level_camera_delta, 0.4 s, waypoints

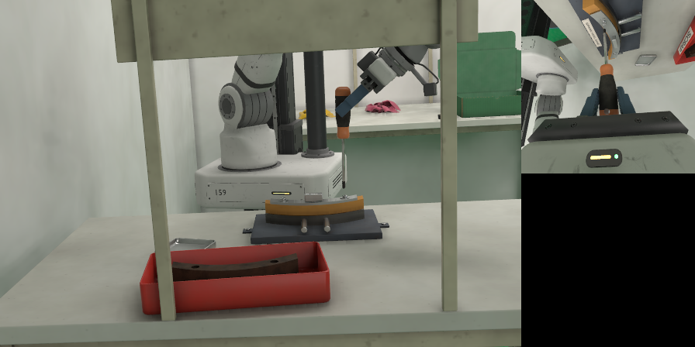R 155 164 1362, -72 66 22, -28 1 -96, 33. Camera 1255, -1 21 98, 100 6 0

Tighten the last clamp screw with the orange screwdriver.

R490490501499491499468
